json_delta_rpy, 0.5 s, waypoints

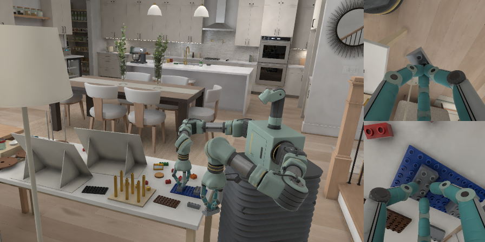R 464 -120 45, -1 0 -100, -87 50 1, 22, tips 0 -19 146, 16 9 146, -16 9 146. L 455 340 210, 0 0 -100, -32 95 0, 0, tips 0 7 147, 6 -5 147, -6 -5 147. Base. Camera 799 1227 833, -22 -93 -29, -98 21 5

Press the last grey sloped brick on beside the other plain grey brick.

{"right": {"position": {"x": -10.9, "y": 63.4, "z": 28.0}, "rotation": {"roll": -0.3, "pitch": -0.8, "yaw": 31.9}, "grip": 0.17, "thumb": {"thumb_x": 0.0, "thumb_y": -0.5, "thumb_z": 0.2}, "index": {"index_x": 0.9, "index_y": 0.7, "index_z": 0.4}, "middle": {"middle_x": -1.1, "middle_y": 0.6, "middle_z": 0.4}}, "left": {"position": {"x": 0.3, "y": 0.7, "z": -0.7}, "thumb": {"thumb_x": 0.0, "thumb_y": -9.8, "thumb_z": -5.0}, "index": {"index_x": -11.7, "index_y": 8.0, "index_z": -7.7}, "middle": {"middle_x": 10.9, "middle_y": 7.1, "middle_z": -6.7}}, "base": {"forward": -0.1, "left": -0.1, "turn_left": 0.0}}
